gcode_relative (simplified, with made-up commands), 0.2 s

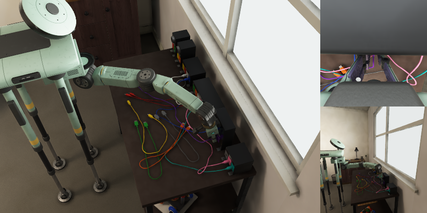R 743 -520 71, 26 4 -97, -4 -100 -5, 19. Base. Camera 218 -1357 1483, 19 61 -77, 95 -32 -3

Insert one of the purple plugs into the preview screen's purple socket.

G91 G1 X-0.7 Y1.9 Z-1.0 A-2.8 B-2.5 C-2.5 S0.5
